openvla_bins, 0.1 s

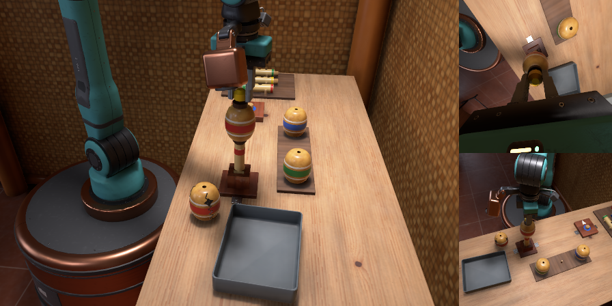R 23 -123 838, 0 83 56, 94 19 -28, 27. Camera 616, 0 -83 -56

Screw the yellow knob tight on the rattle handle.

128 128 128 129 162 153 0
